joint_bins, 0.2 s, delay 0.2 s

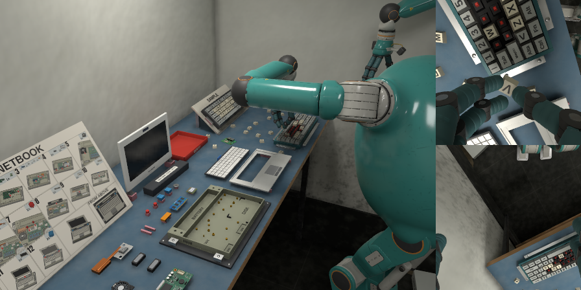R joints 18 141 22 134 -40 68 140, 290 -231 263, 0 0 -100, 0 100 0, 126, tips 0 -75 146, 12 74 147, -12 74 147. L joints 93 49 -66 105 -94 94 -106, 461 93 98, -1 2 -100, -100 1 1, 6, tips 0 13 145, 12 -13 147, -12 -7 146. Torso joints 440. Base. Camera -483 1071 710, 72 -51 -46, -58 -81 -2

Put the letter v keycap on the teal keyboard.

128 128 128 128 128 128 128 255 128 128 128 128 128 128 128 128 128 133 103 121 102 123 122 88 4 128 128 128 128 128 128 128 128 128 128 128 128 128
